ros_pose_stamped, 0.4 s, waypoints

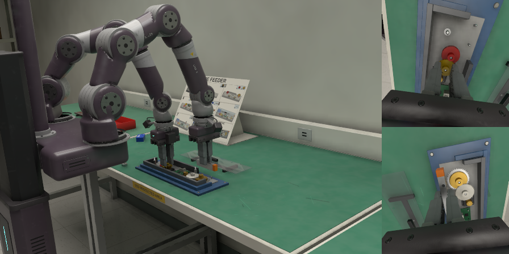R 409 -195 73, 0 0 -100, -100 -1 0, 11. L 366 -25 40, -1 0 -100, 100 1 -1, 20. Base. Camera -441 -1244 527, 59 77 -24, 78 -62 -6
right_pose: {position: {x: 0.4087, y: -0.1948, z: 0.0733}, orientation: {x: -0.709, y: 0.705, z: 0.002, w: 0.001}}
right_gripper: {position: 0.0109}
left_pose: {position: {x: 0.3655, y: -0.0246, z: 0.0404}, orientation: {x: -0.705, y: -0.709, z: 0.000, w: 0.004}}
left_gripper: {position: 0.0196}
base: {forward: 0.0000, left: 0.0000, turn_left: 0.000}

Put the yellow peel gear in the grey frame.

right_pose: {position: {x: 0.4086, y: -0.1949, z: 0.0735}, orientation: {x: -0.709, y: 0.705, z: 0.002, w: 0.001}}
right_gripper: {position: 0.0001}
left_pose: {position: {x: 0.3777, y: 0.0098, z: 0.0691}, orientation: {x: -0.643, y: -0.766, z: 0.000, w: 0.004}}
left_gripper: {position: 0.0616}
base: {forward: 0.0001, left: 0.0001, turn_left: 0.000}
